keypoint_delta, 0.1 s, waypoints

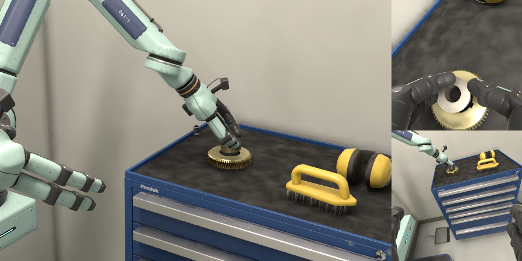R -212 398 887, 41 45 79, 78 28 -56, 152, tips 0 -92 177, 15 90 178, -15 90 178. L 110 606 1536, 61 77 20, 10 18 -98, 29, tips 0 27 175, 15 -11 172, -15 -38 179. Camera 1636, 1 36 93, 100 -3 0

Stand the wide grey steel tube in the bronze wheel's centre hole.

R500500500 L501506498497497514500503485t500480493i500500500m500532490
